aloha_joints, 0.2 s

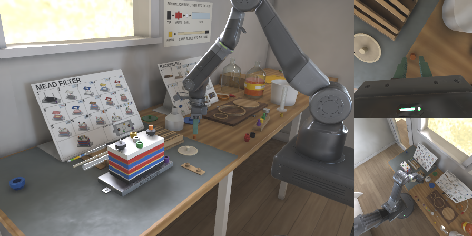R joints -14 50 92 0 38 158, 542 52 42, 0 0 -100, 59 -81 0, 28. Torso joints 445. Base. Camera -84 972 522, 58 -73 -36, -78 -63 3
[-0.242, 0.869, 1.610, 0.003, 0.658, 2.754, 0.25, 0.445, 0.000, 0.000, 0.000]

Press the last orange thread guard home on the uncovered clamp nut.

[-0.243, 0.870, 1.611, 0.003, 0.657, 2.754, 0.25, 0.445, 0.000, 0.000, 0.000]
